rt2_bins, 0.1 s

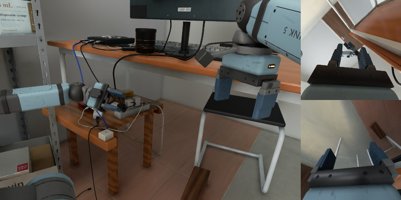R 605 29 294, 0 0 -100, 0 100 0, 94. L 456 411 173, 71 -70 -6, 49 43 76, 44. Camera 257 -249 444, 41 84 -36, 90 -43 4

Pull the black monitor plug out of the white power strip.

0 128 128 128 128 128 128 0 124 139 124 147 118 134 136
